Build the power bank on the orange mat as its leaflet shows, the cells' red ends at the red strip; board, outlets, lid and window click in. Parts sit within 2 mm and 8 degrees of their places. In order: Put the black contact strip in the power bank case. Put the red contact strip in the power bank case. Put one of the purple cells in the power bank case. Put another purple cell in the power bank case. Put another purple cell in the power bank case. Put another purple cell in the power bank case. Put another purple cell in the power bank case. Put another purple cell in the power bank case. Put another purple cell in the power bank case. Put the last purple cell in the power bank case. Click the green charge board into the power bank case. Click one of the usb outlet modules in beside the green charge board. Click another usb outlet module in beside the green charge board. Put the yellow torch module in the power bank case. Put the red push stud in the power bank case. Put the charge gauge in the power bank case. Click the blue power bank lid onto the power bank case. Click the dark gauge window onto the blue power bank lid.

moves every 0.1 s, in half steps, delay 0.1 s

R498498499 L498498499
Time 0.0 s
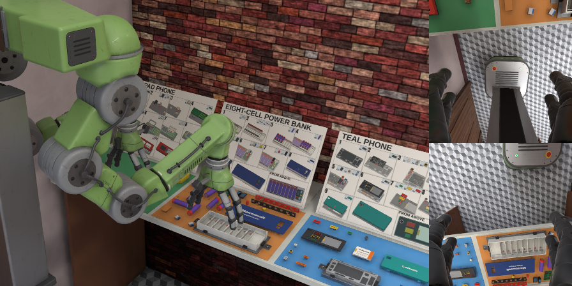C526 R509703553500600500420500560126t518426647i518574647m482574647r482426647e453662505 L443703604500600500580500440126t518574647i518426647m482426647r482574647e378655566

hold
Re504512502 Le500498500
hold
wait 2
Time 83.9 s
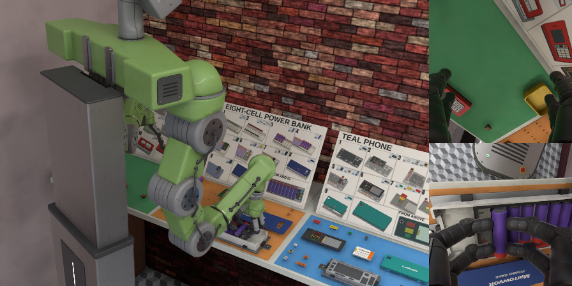C526 R532748595482598511416479550012t518486630i518514630m482514630r482486630e494707533 L441727701500600500596500528126t518574647i518426647m482426647r482574647e434685627

R499510497t500501499i500498499m500498499r500502499
Rt500499500i500501500m500501500r500499500
Rt500498500
Ri500503500m500502500r500498500
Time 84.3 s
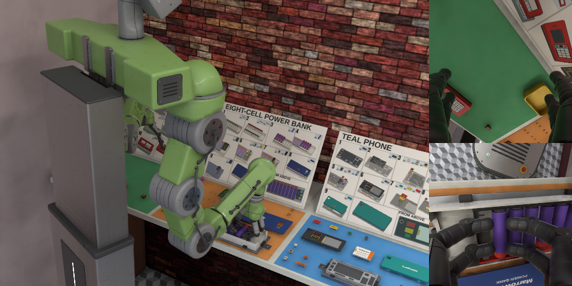C526 R532751595482598511416479550012t518485630i518514630m482514630r482485630e494708532 L441727701500600500596500528126t518574647i518426647m482426647r482574647e434685627

hold
Rm500502500
Rm500502501
Ri500501501m500502501
hold
Ri500501501m500502501
R498498499
R497482501m500502501
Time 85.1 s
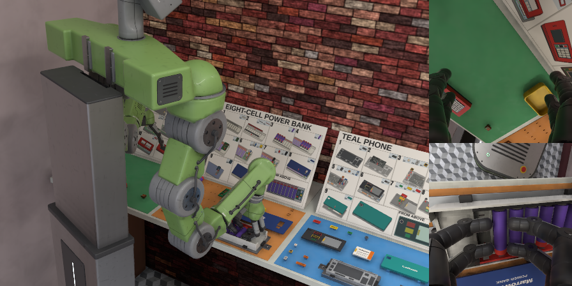C526 R532750595482598511416479550017t518483630i518516630m482516630r482483630e494708532 L441727701500600500596500528126t518574647i518426647m482426647r482574647e434685627

R494466508t500499500i500503501m500503501r500499500
R481462538t500498500
R466470570r500498500
R457478592498500499500
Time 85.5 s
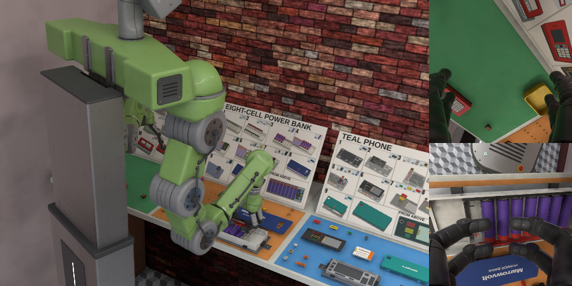C526 R528744603483598511416480550021t518482630i518518631m482518631r482482630e497707537 L441727701500600500596500528126t518574647i518426647m482426647r482574647e434685627

R452484601t500500501
R453488604
R452492606503500499500
R451494603
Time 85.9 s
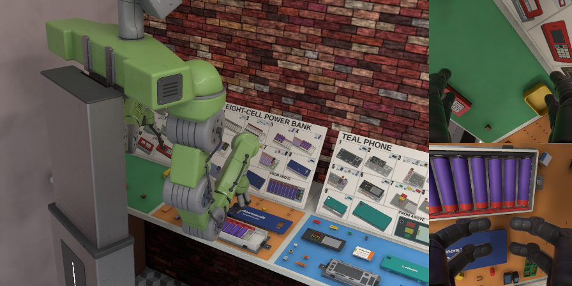C526 R520742622483598509416481551021t518482631i518519631m482518631r482481630e501706547 L441727701500600500596500528126t518574647i518426647m482426647r482574647e434685627

R451496603
R451498603500500500500
R453498604
R452500606
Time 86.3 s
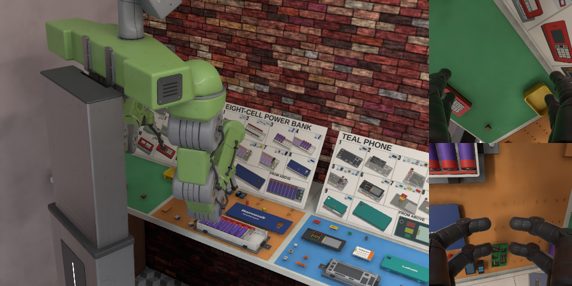C526 R509742646484598508415482550021t518482631i518519631m482519631r482481630e503702569 L441727701500600500596500528126t518574647i518426647m482426647r482574647e434685627

R451504603503502499500
R454510598
R458516591
R465518576
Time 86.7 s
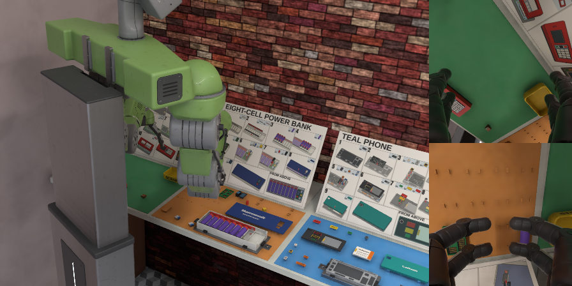C526 R500744664485599507416483551021t518482631i518519631m482519631r482481630e501696582 L441727701500600500596500528126t518574647i518426647m482426647r482574647e434685627

R473516560
R482510540
R490506524
R495502511503500499500
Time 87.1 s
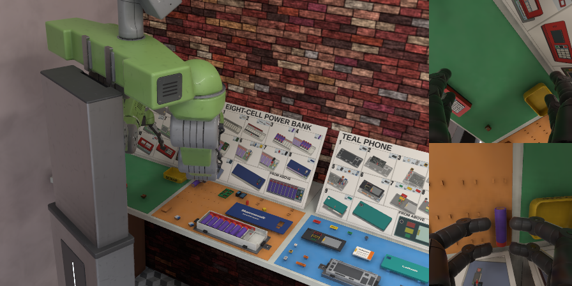C526 R495747676485598508416483551021t518482631i518519631m482519631r482481630e499688593 L441727701500600500596500528126t518574647i518426647m482426647r482574647e434685627

hold
hold
hold
hold
hold
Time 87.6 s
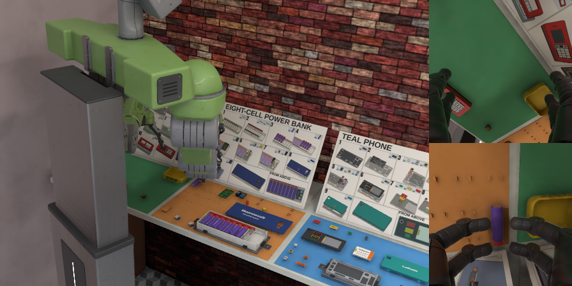C526 R495747677485598509416483551021t518482631i518519631m482519631r482481630e499687594 L441727701500600500596500528126t518574647i518426647m482426647r482574647e434685627

R501514498504500502500
R501530498506500505500
R502534496
R501524498
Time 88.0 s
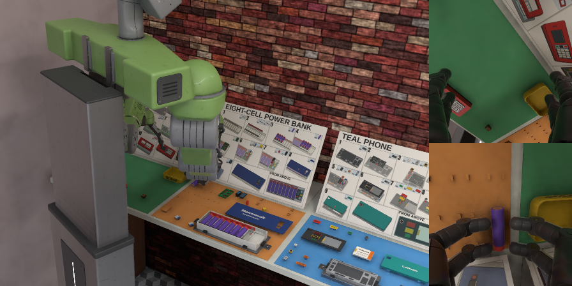C526 R495752677483598511416479550021t518482631i518519631m482519631r482481630e499688593 L441727701500600500596500528126t518574647i518426647m482426647r482574647e434685627

R501512498
hold
hold
Rt500503500i500497500m500497500r500502501
Rt500505500i500495500m500495500r500504501
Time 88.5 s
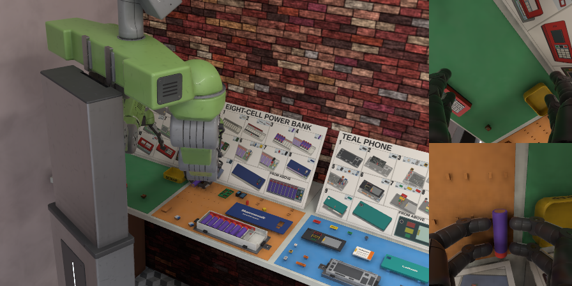C526 R495754677483598511416479550021t518482631i518519631m482519631r482481630e500688593 L441727701500600499596500528126t518574647i518426647m482426647r482574647e434685627

Rt500505500i500495500m500495500r500505500
Rt500504500i500495500m500495500r500505500
Rt500499499i500498499m500498499r500501499
Rt500501498i500495497m500495497r500504498
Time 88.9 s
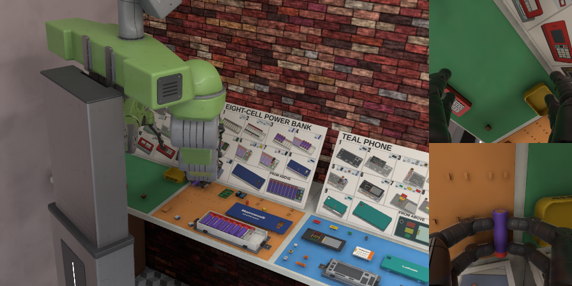C526 R495754677483598511416479550013t518486631i518515631m482515632r482485631e500688593 L441727701500600499596500528126t518574647i518426647m482426647r482574647e434685627

Rt500503497i500492495m500492495r500507496
Rt500505497r500508496
hold
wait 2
R505488485t500504498
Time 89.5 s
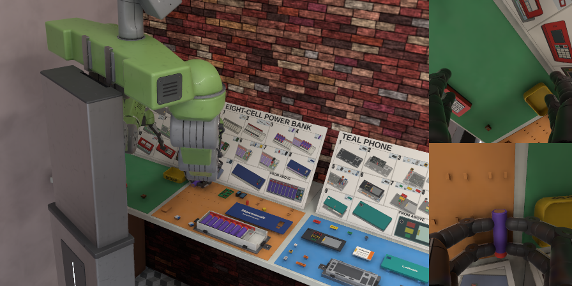C526 R495754678483598511416479550012t518486630i518514630m482514630r482486630e499688593 L441727701500600499596500528126t518574647i518426647m482426647r482574647e434685627

R513474469
R527466444
R539464421
R546468402
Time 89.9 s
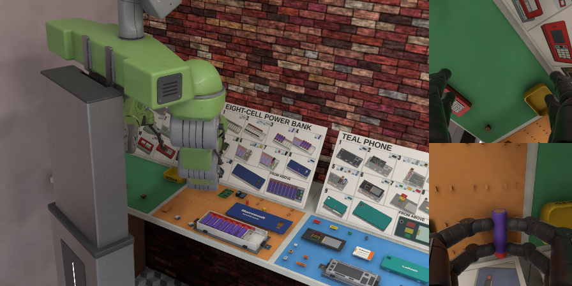C526 R500748668483598512416479550012t518486630i518514630m482514630r482486630e501695584 L441727701500600499596500528126t518574647i518426647m482426647r482574647e434685627

R549472395
R550484393
R550492393
R551498391
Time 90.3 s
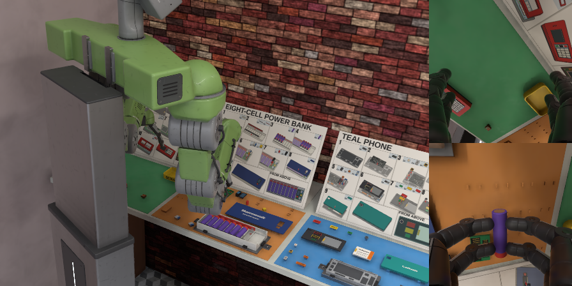C526 R510744646483598513416479550012t518486630i518514630m482514630r482486630e503704566 L441727701500600499596500528126t518574647i518426647m482426647r482574647e434685627

R551500391
R551500391
R551500391
R551502391
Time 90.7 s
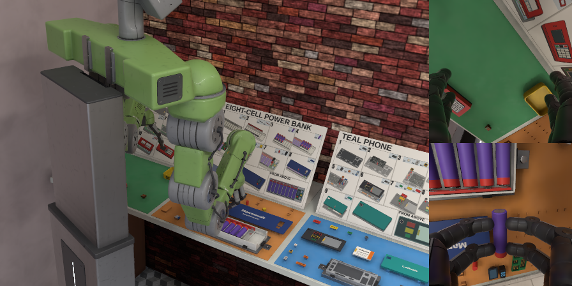C526 R521744624483598513416479550012t518486630i518514630m482514630r482486630e502707550 L441727701500600499596500528126t518574647i518426647m482426647r482574647e434685627

R551504391
R551506396
R547508400
R540508415
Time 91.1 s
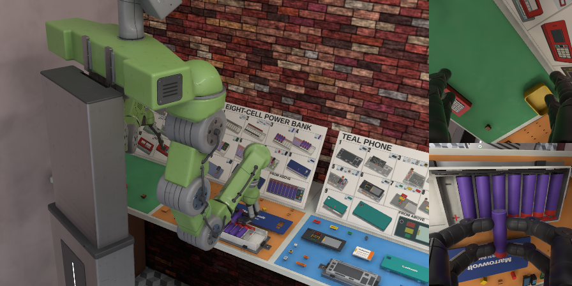C526 R530745606483598513416479550012t518486630i518514630m482514630r482486630e499708540 L441727701500600499596500528126t518574647i518426647m482426647r482574647e434685627

R531508433
R523506453
R513504469
R505502485
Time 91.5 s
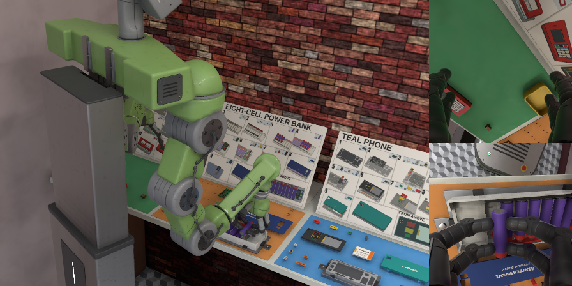C526 R536746593483598512416479550012t518486630i518514630m482514630r482486630e495707534 L441727701500600499596500528126t518574647i518426647m482426647r482574647e434685627

hold
hold
hold
R501508498
R501518498
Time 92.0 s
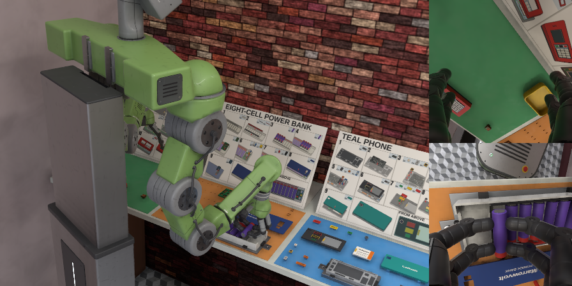C526 R537746592483598511416479550012t518486630i518514630m482514630r482486630e495707534 L441727701500600500596500528126t518574647i518426647m482426647r482574647e434685627

R499522497
R498516499t500503499i500495498m500494498r500506497
R498508499t500501499i500498499m500498499r500502499
Rt500499500i500501500m500501500r500499500
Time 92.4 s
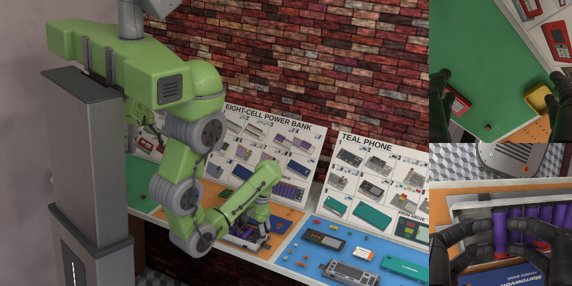C526 R537750593483598511416479550012t518486630i518514630m482514630r482486631e494708533 L441727701500600500596500528126t518574647i518426647m482426647r482574647e434685627

Rt500498500
Rt500498500i500503500m500503500r500498500
Rr500498500
Rt500499500
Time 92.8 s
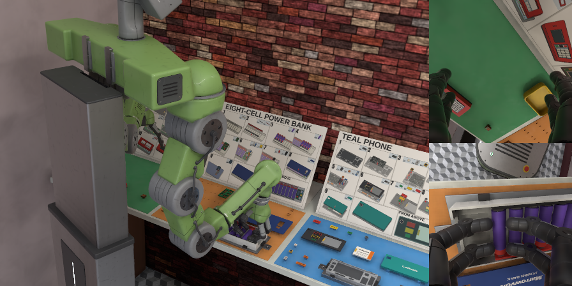C526 R537750592483598511416479550016t518484630i518515630m482515630r482484631e494708533 L441727701500600500596500528126t518574647i518426647m482426647r482574647e434685627

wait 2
Ri500501501
Rm500501501
Ri500502501
Rm500502501
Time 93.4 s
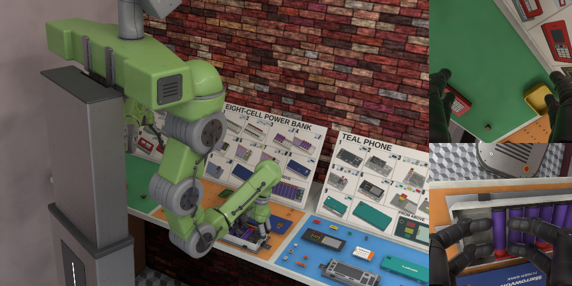C526 R537750592483598511416479550017t518483630i518516630m482516630r482483631e494708533 L441727701500600500596500528126t518574647i518426647m482426647r482574647e434685627

R499498497
R500484500
R498470508501500498500t500502500i500499501m500499500r500502500
R498466537500500496500i500497499m500497499r500503499
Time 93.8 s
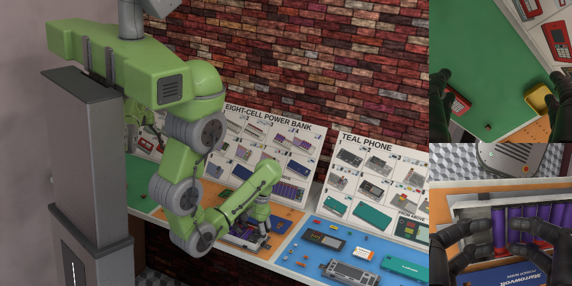C526 R537747593483598512416479550018t518483630i518517631m482517631r482484631e495707534 L441727701500600500596500528126t518574647i518426647m482426647r482574647e434685627

R498472568501502494500t500504498i500494497m500493497r500506497
R497480592500502491500t500501500i500499500m500499500r500501500
R497486601501502489500r500499501
R497492606501502489500
